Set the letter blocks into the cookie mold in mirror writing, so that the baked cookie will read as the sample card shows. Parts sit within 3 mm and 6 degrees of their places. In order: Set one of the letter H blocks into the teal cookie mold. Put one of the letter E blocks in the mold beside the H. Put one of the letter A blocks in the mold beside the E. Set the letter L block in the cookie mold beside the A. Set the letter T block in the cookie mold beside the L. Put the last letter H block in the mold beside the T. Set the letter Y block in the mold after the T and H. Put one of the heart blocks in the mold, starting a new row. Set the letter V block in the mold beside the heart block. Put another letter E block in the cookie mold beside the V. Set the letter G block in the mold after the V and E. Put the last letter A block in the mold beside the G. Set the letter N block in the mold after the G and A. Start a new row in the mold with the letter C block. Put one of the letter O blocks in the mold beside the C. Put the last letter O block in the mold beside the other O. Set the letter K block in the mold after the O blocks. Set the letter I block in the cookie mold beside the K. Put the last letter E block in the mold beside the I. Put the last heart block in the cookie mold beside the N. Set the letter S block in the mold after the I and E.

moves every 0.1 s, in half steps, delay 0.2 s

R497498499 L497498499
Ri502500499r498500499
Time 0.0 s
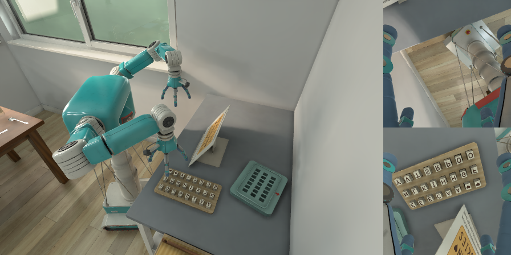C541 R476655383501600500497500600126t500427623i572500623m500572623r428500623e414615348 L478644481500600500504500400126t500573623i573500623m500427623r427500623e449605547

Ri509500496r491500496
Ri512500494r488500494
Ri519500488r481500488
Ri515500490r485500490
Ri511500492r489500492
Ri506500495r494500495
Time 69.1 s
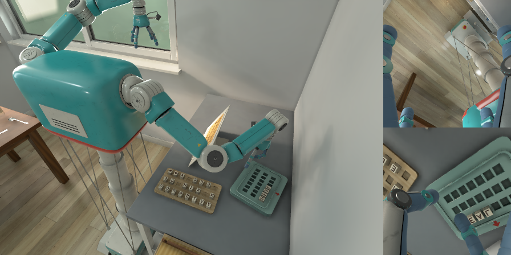C541 R567670407476597511584526453029t500479623i596500609m500521623r404500609e518637368 L439582517500600500592500462126t500573623i573500623m500427623r427500623e369550519

R422454549513488520500e508460471
R418464548513488520500e508460475
R421482545511490518500e505466479
R429498542510494516500e503470480
R445512530e502474484
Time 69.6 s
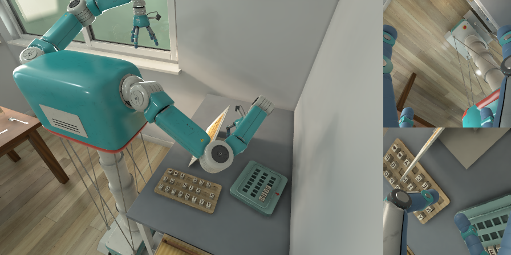C541 R545658420459590515583544466029t500479623i596500609m500521623r404500609e520626359 L439582517500600500592500462126t500573623i573500623m500427623r427500623e369550519

R461516516503500505500e502476486
R479510507e501486492
hold
hold
R502498500500500500500
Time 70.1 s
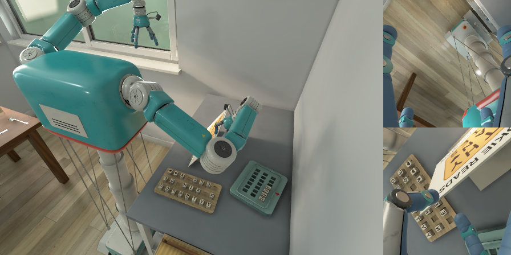C541 R534661426453587517581550469029t500479623i596500609m500521623r404500609e520620355 L439583517500600500592500462126t500573623i573500623m500427623r427500623e369550519

hold
R498500498
R490510499
R480520501
R477526503
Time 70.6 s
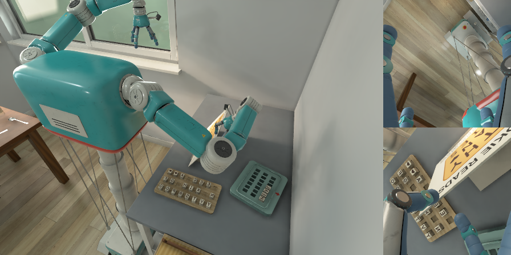C541 R534662426453587517581550469029t500479623i596500609m500521623r404500609e520620355 L439583517500600500592500462126t500573623i573500623m500427623r427500623e369550519

R481526503
R490516502
R496504501
Ri501500499
hold
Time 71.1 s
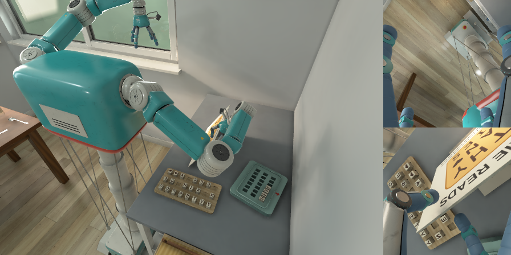C541 R530668427453587517581550469029t500479623i596500609m500521623r404500609e518623355 L439583517500600500592500462126t500573623i573500623m500427623r427500623e369550519

R498498498t500502500i500500499m500498500
Rt500504500i499500500m500496500
Rt500504500m500496500
Rt500504500m500495500
Rt500504500m500495500
Rt500504500m500495500
Rt500504500m500495500
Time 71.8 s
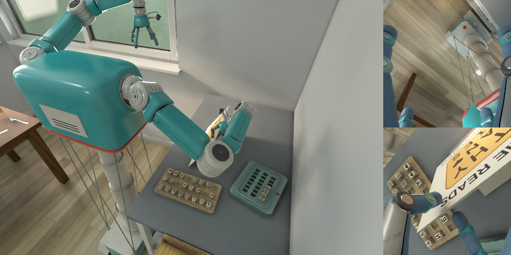C541 R530668427453587517581550469019t500484623i596500608m500517623r404500609e518623355 L439583517500600500592500462126t500573623i573500623m500427623r427500623e369550519

Rt500504500m500495500
Rt500504500m500495500
Rt500504500m500495500
Rt500505500m500495500
Rt500503500m500494500
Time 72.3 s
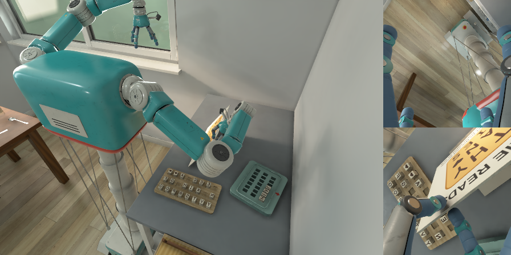C541 R530668427453587517581550469007t500490623i596500608m500510623r404500609e518623355 L439583517500600500592500462126t500573623i573500623m500427623r427500623e369550519

Rt500502499m500497498
R501500504t500504497i499500501m500493496r501500501
R505500509t500508495i497500503m500490493r504500503
R510498518t500508495i495500504m500489493r506500505
R510498526t500509496i494500505m500488493r505500504
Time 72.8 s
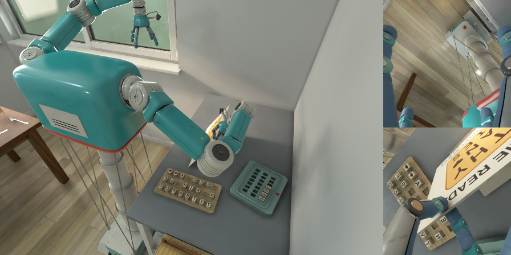C541 R530668427453587517581550469000t500492623i596500608m500505623r404500609e518623355 L439582517500600500592500462126t500573623i573500623m500427623r427500623e369550519

R511498532t500508496r505500504
R512498530i495500504r505500504
R511498524i495500504r506500504
R506498517i495500504
R503498509i494500504
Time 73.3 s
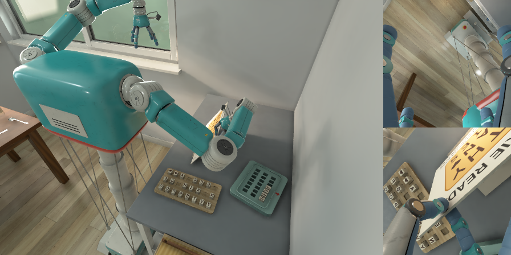C541 R533668434453587517581550469000t500493623i591500612m500505622r412500615e522624361 L439583517500600500592500462126t500573623i573500623m500427623r427500623e369550519

Ri494500504r504500502
hold
Ri494500503r504500502
Rt500507496i496500502m500490494r503500502
Rt500503499i499500500m500496498r501500500
Rt500499500i502500499m500501500r498500499
Rt500498500m500502500
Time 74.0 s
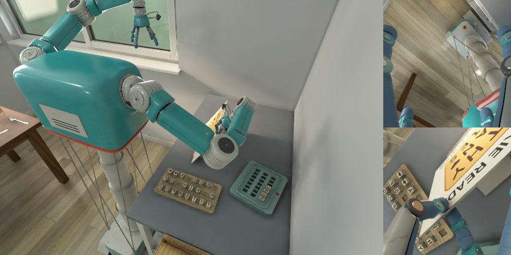C541 R534668436453587517581550469000t500493623i582500618m500505622r420500620e523624363 L439583517500600500592500462126t500573623i573500623m500427623r427500623e369550519

Rt500497500i501500500m500503500
Rt500496500i501500499m500504500
R500498500t500490500i504500497m500511500r494500496
Rt500490500i506500496m500512500r490500493
Ri512500492m500510501r490500493
Ri509500494m500506501r491500493
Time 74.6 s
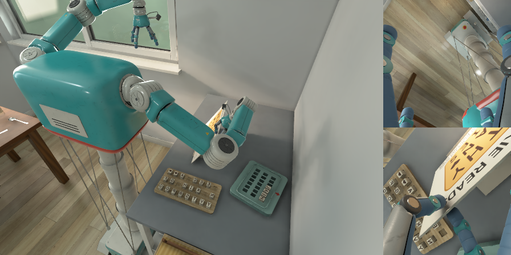C541 R534668436453587517581550469010t500487623i584500617m500510623r417500618e523624363 L439583517500600500592500462126t500573623i573500623m500427623r427500623e369550519

hold
Rr496500497
Rm500501500
R507484495i500500499
R515466492
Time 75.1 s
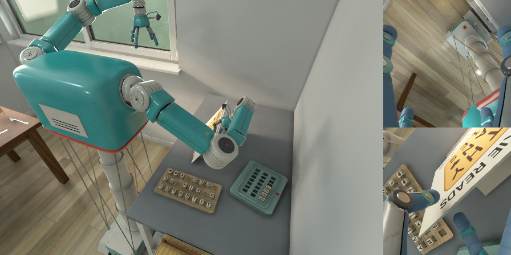C541 R534668436453587517581550469027t500480623i596500609m500520623r405500609e523624363 L439583517500600500592500462126t500573623i573500623m500427623r427500623e369550519

R515466484500496498500i501500499
R506478475501490496500i503500497
R500486460503482494500i503500497
R498486445505476493500i503500497e490462460
R494490432505472491500i502500498e485456451
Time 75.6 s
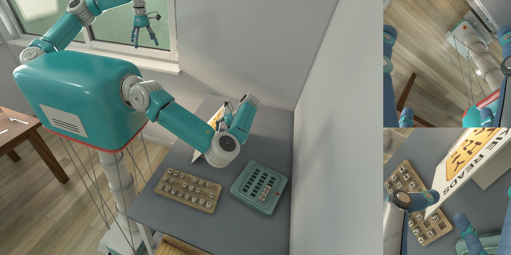C541 R536662433454587516583549472028t500480623i594500611m500520623r404500609e524621362 L439583517500600500592500462126t500573623i573500623m500427623r427500623e369550519

R491494426506466489500
R485500423506464489500
R483504423506464489500i502500498
R479512424504464488500
R476518428504464488500
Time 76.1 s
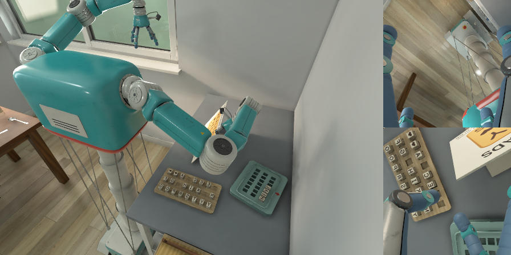C541 R535661416459591508591541498028t500480623i593500611m500520623r404500609e518613349 L439583517500600500592500462126t500573623i573500623m500427623r427500623e369550519

R474524433506464489500i502500498
R471528435506464487500
R469532437506464487500i502500498e434512458
R466536440506464489500i502500498e431514461
R464540446506466489500i502500498
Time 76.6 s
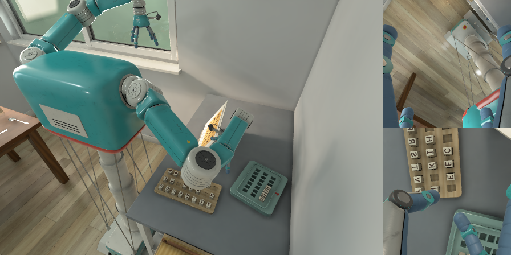C541 R529667397469595501590529531028t500480623i592500612m500520623r404500609e504612336 L439583517500600500592500462126t500573623i573500623m500427623r427500623e369550519

R461544450506464489500i502500498e432506470
R460546456506464489500e421528476
R461546462506464487500e411544487
R460548468506464487500i504500497e406548494
R460550472506464487500e405542500
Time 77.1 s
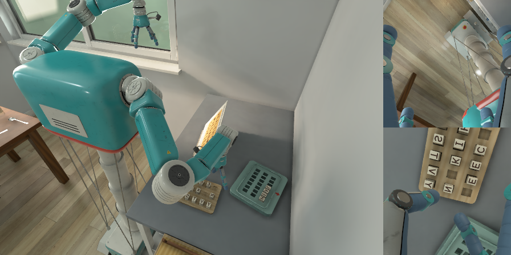C541 R520679382480598497578517560028t500480623i590500614m500520623r404500609e485616327 L439583517500600500592500462126t500573623i573500623m500427623r427500623e369550519

R459552480506464489500e406542508
R458550486504464488500i503500497e407538514
R463546492504468488500i503500497e418532518
R468540497503472490500i503500497e438516511
R476530500503478492500
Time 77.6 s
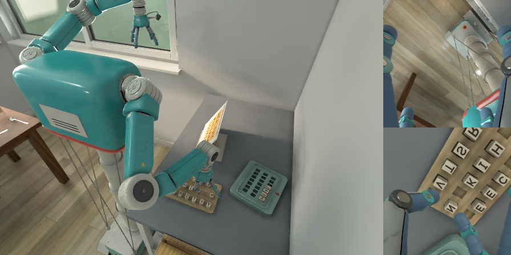C541 R509693376493600498555506583028t500480623i593500611m500520623r404500609e460628328 L439582517500600500592500462126t500573623i573500623m500427623r427500623e369550519

R482520501503484494500
R490510501503492496500
hold
hold
R500498500
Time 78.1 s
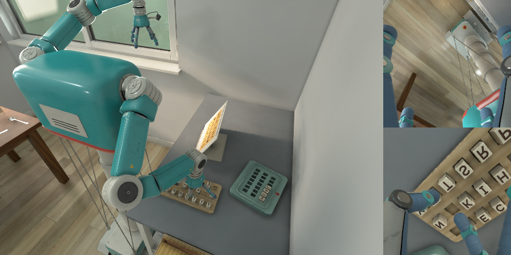C541 R503701375500600500539500592028t500480623i593500611m500520623r404500609e450629330 L439583517500600500592500462126t500573623i573500623m500427623r427500623e369550519

hold
hold
R500502500e507498495 L500500500
R500514498e527490482 L500512500e502522502
R500528498e542490474 L500530498e503542505
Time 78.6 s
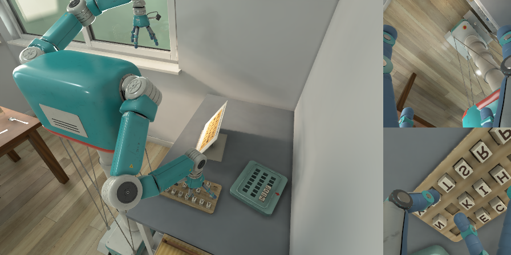C541 R503701375500600500539500592028t500480623i593500611m500520623r404500609e450629330 L439583517500600500592500462126t500573623i573500623m500427623r427500623e369550519

R500538498e546496475 L500540498e501550504
R498538500e548500479 L500540500e502548502
R498528498e541496484 L500528500e502540502
R500512498e524494491 L500512498
hold
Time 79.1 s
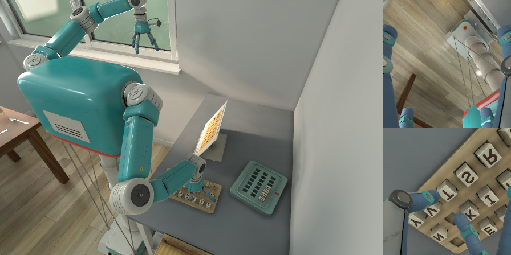C541 R503709375500600500539500592028t500480623i593500611m500520623r404500609e459628324 L439591517500600500592500462126t500573623i573500623m500427623r427500623e369560520

hold
hold
hold
R498516502
R498530502 L498498500
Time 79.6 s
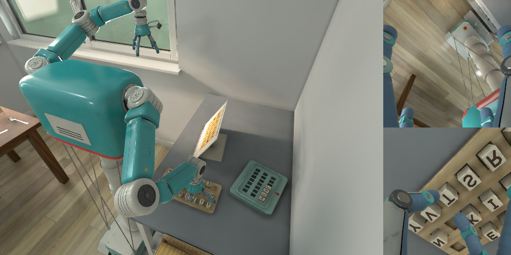C541 R503711375500600500539500592028t500480623i593500611m500520623r404500609e462627323 L439592517500600500592500462126t500573623i573500623m500427623r427500623e370562520

R498530502
R498522500
hold
R500502500
hold
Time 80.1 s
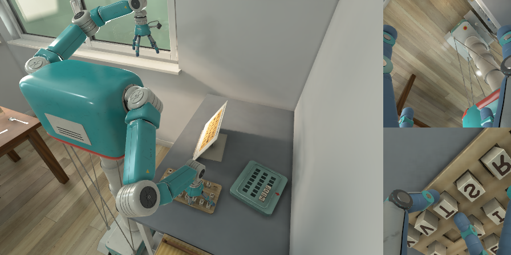C541 R503717376500600500539500592028t500480623i593500611m500520623r404500609e462631325 L439593517500600500592500462126t500573623i573500623m500427623r427500623e370562520

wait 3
Rt500505500m500495500
hold
Rt500503500m500497500
Rt500502499i502500498m500497499
Rm500497499r501500501
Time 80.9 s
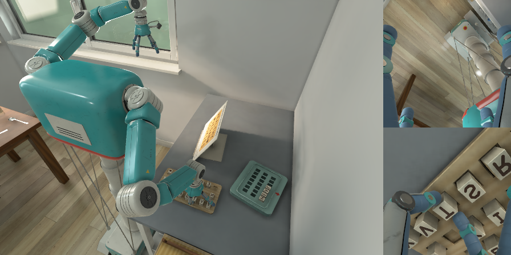C541 R503717376500600500539500592021t500483623i593500611m500518623r404500609e462631325 L439592517500600500592500462126t500573623i573500623m500427623r427500623e370562520

Ri502500499
R500490498r502500501
R500474498
R504460501500508500500i500500499r501500501
R514450504500522498500i499500501r501500501e486496498
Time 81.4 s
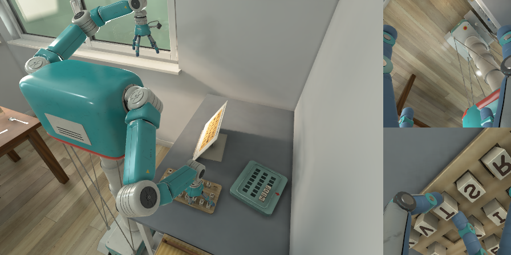C541 R503717376500600500539500592020t500484623i593500611m500517623r405500610e462631325 L439593517500600500592500462126t500573623i573500623m500427623r427500623e370562520

R529452506501534496500e474528512
R543464510501538496500e478558527
R558478515501538496500e501568535
R573486515500538498500i501500499e533558533
R579490516500538498500
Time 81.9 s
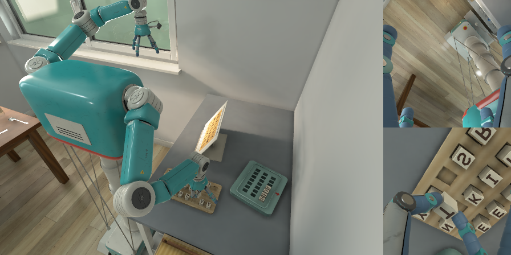C541 R509706377502600500558498581020t500484623i594500611m500517623r407500612e459634326 L439593517500600500592500462126t500573623i573500623m500427623r427500623e370562520

R581496516499538496500
R580498518499538496500i499500500
R580498518501536496500
R581498516501536496500e562524533
R581498516499538496500e562518533
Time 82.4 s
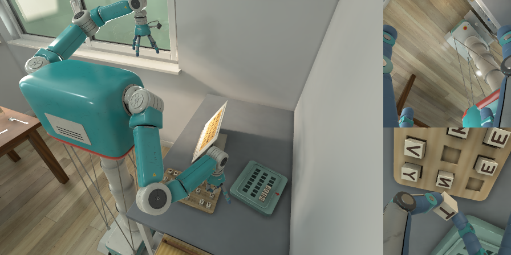C541 R529704381504600500583497556020t500484623i594500611m500517623r407500612e471647335 L439593517500600500592500462126t500573623i573500623m500427623r427500623e370562520

R579498516499538494500e561518537
R578498518501538494500
R580498518501538496500
R581498516501536496500
R581498516501536496500
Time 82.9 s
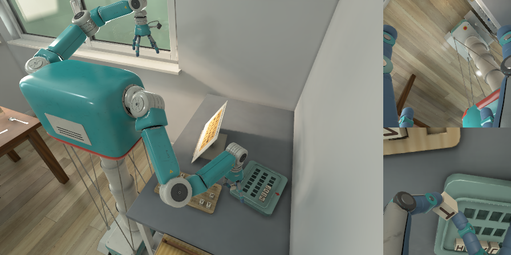C541 R553704387508600498598493520020t500484623i593500611m500517623r407500612e491654348 L439593517500600500592500462126t500573623i573500623m500427623r427500623e370562520

R579498516499538496500
R578498518499538496500
R580498518501538494500
R580498518501538494500
R579498516501538496500
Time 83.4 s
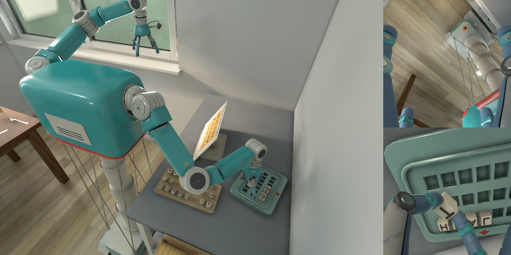C541 R573704391509600496599491489020t500484623i593500611m500517623r407500612e503655359 L439592517500600500592500462126t500573623i573500623m500427623r427500623e370562520

R575498515501536496500
R565500514499536494500
R551506510499538494500
R535514507501538496500
R520524503501528496500
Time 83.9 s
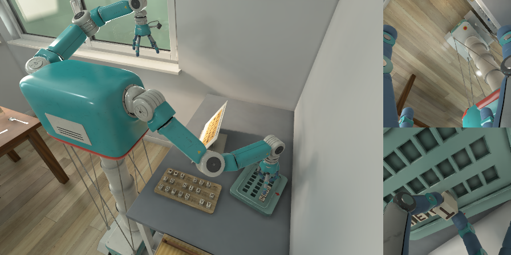C541 R593704395510599493589488456020t500484623i593500611m500517623r407500612e518651376 L439593517500600500592500462126t500573623i573500623m500427623r427500623e370562520

R508528501500514498500
R500524498
R498510500
hold
hold
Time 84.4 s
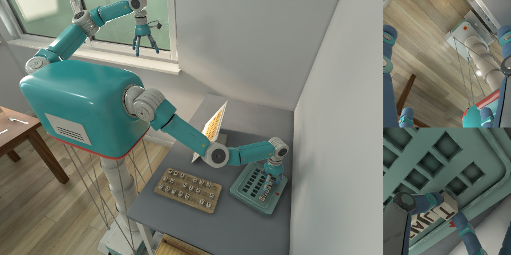C541 R598711396510599491577486438020t500484623i593500611m500517623r407500612e522650384 L439593517500600500592500462126t500573623i573500623m500427623r427500623e370562520

R498498498
hold
hold
R498498498
hold
hold
R500498498
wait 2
R500498498
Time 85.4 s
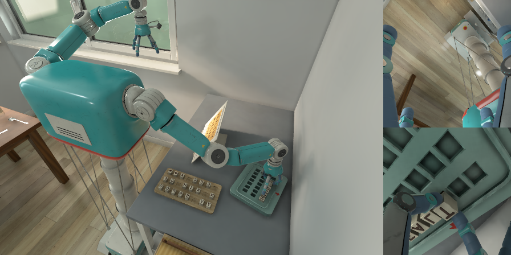C541 R598711396510599491578486438020t500484623i593500611m500517623r407500612e522650384 L439593517500600500592500462126t500573623i573500623m500427623r427500623e370562520

R499498496
R499502494
R497508495
R496506499
R498504502503500505500
R503504496510500514500
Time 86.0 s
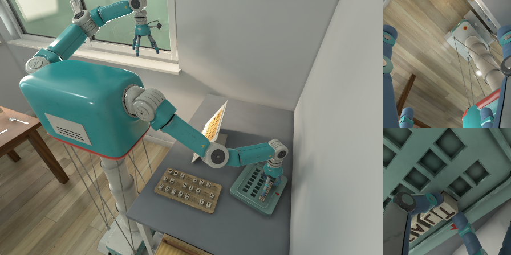C541 R598713395510599491578486438020t500484623i593500611m500517623r407500612e522650384 L439593517500600500592500462126t500573623i573500623m500427623r427500623e370562520

R507506493515500518500
R505502495512500514500m500497499
R500498498t500501500
hold
hold
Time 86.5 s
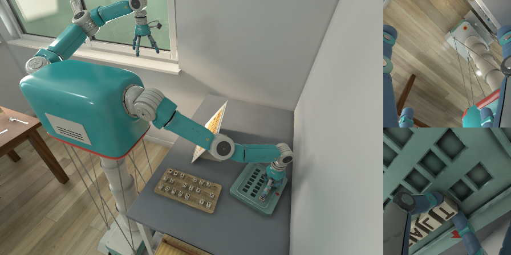C541 R598714395500600500578500438020t500483623i593500611m500516623r407500612e528644389 L439593517500600500592500462126t500573623i573500623m500427623r427500623e370562520

Rm500498499
Rt500501500m500499500
Rt500499500m500501500
Rt500498500m500502500
Rt500496500m500504500
hold
R500498500i502500499m500503500r498500499
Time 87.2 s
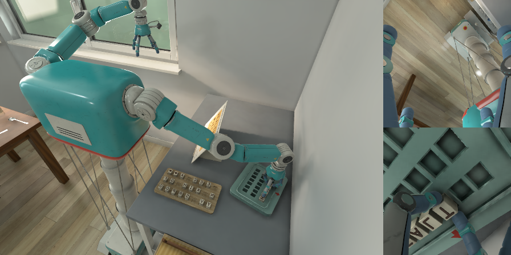C541 R598714395500600500578500438022t500482623i593500611m500517623r407500612e528644389 L439593517500600500592500462126t500573623i573500623m500427623r427500623e370562520

Rr497500498
R500494500i502500498
R500480498i501500499r499500499
R496466497500498500500r499500499
R488462498500484500500i501500499r499500499
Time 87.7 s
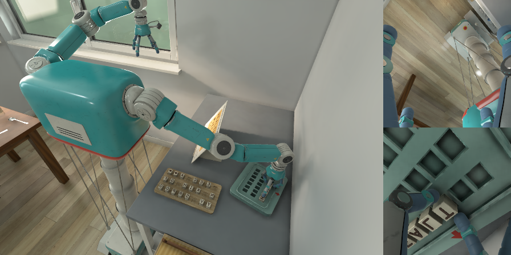C541 R598714395500600500578500438028t500479623i595500610m500521623r405500610e528644389 L439593517500600500592500462126t500573623i573500623m500427623r427500623e370562520

R476468498500470500500
R460476500502464500500
R441484499502462502500i501500500
R423490499500462502500
R413494499500462500500
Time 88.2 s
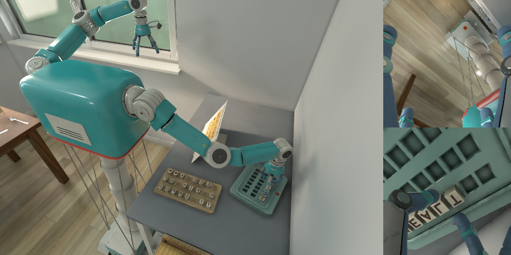C541 R593706395500600500588499453029t500479623i596500609m500521623r404500609e522648380 L439593517500600500592500462126t500573623i573500623m500427623r427500623e370562520

R407498498502462500500
R407498498502462502500
R409498499502462502500
R409498499502462502500
R409498499500462502500
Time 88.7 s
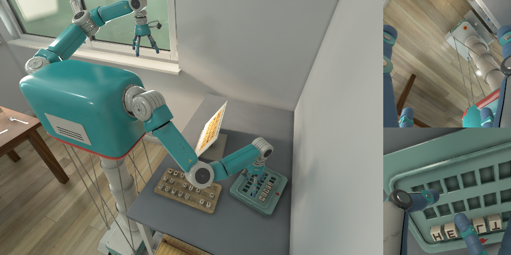C541 R571705395501600500599499487029t500479623i596500608m500521623r404500609e505657364 L439593517500600500592500462126t500573623i573500623m500427623r427500623e370562520

R409498499500462502500
R409498499502462500500
R409498499502462500500
R409496499500462502500
R411496499500462502500
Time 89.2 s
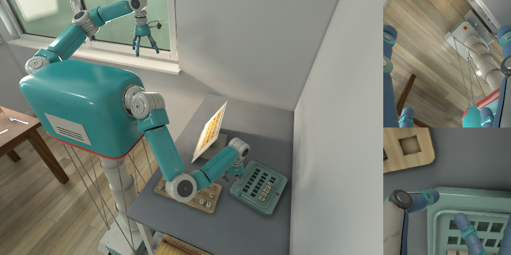C541 R547705394500600500597500522029t500479623i596500608m500521623r404500609e488658351 L439593517500600500592500462126t500573623i573500623m500427623r427500623e370562520

R411498499502462502500
R409498499502462500500
R409498499502462500500
R409502499500464502500
R411510499500464502500
